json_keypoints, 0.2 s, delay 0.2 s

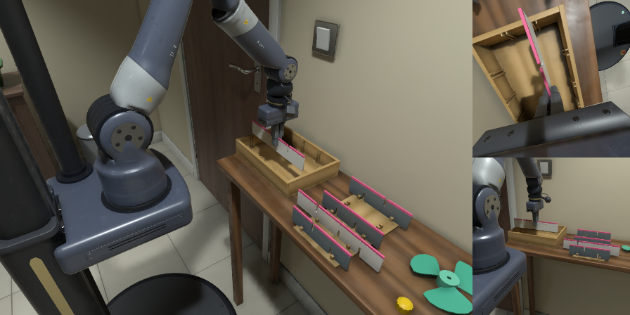R 489 16 100, 0 0 -100, -100 1 0, 3. Base. Camera -13 -619 590, 41 72 -56, 86 -51 -3
{"arm": {"points": [488.9, 16.1, 219.8, 500.1, 15.9, 99.8, 476.9, 16.0, 99.8]}, "base": [0.0, 0.0, 0.000]}

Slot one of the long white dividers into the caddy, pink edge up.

{"arm": {"points": [483.7, 13.0, 212.8, 493.7, 13.0, 92.7, 473.3, 13.2, 92.8]}, "base": [0.1, 0.1, 0.000]}
